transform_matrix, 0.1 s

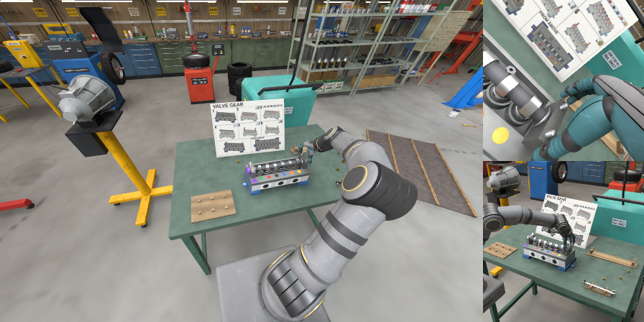R 493 -292 127, 0 0 -100, 100 -1 0, 76, tips 12 -6 104, 20 83 105, 5 83 105. Base. Camera 19 138 652, 70 -18 -70, -24 -97 0
matrix: 0.013 1.000 0.001 0.493 1.000 -0.013 -0.002 -0.292 -0.002 0.001 -1.000 0.127; gripper: 0.076; thumb: 0.012 -0.006 0.104; index: 0.020 0.083 0.105; middle: 0.005 0.083 0.105
base: 0.000 0.000 0.000

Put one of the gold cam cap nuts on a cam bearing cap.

matrix: 0.013 1.000 0.001 0.506 1.000 -0.013 -0.002 -0.308 -0.002 0.001 -1.000 0.139
